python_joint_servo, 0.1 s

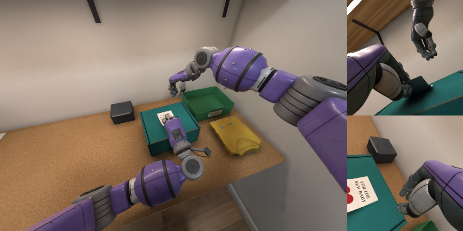R joints 107 24 -80 68 91 -55 -17, 636 -14 198, 2 3 -100, 54 84 4, 14, tips 15 32 124, 21 61 126, 4 61 125, -13 62 122. L joints 50 9 -70 99 -71 -96 85, 509 14 150, 81 30 -50, -43 -27 -86, 0, tips 15 -38 123, 21 -49 125, 4 -52 124, -13 -47 122. Torso joints 434. Base. Head 0 46. Camera 166 0 538, 70 0 -72, 0 -100 0
right.servo_j([1.871, 0.415, -1.398, 1.185, 1.591, -0.963, -0.298])
right.gripper.move(0.014)
right.move_thumb(0.015, 0.032, 0.124)
right.move_index(0.021, 0.061, 0.126)
right.move_middle(0.004, 0.061, 0.125)
right.move_ring(-0.013, 0.062, 0.122)
left.servo_j([0.877, 0.151, -1.228, 1.735, -1.246, -1.671, 1.489])
left.gripper.move(0.000)
left.move_thumb(0.015, -0.038, 0.123)
left.move_index(0.021, -0.049, 0.125)
left.move_middle(0.004, -0.052, 0.124)
left.move_ring(-0.013, -0.047, 0.122)
torso.move(0.434)
base.move(0.000, 0.000, 0.000)
head.move(0.000, 0.801)

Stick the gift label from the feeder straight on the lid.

right.servo_j([1.862, 0.415, -1.412, 1.231, 1.557, -0.945, -0.242])
right.gripper.move(0.013)
left.move_thumb(0.016, -0.044, 0.121)
left.move_index(0.020, -0.044, 0.122)
left.move_middle(0.004, -0.050, 0.123)
head.move(0.000, 0.804)
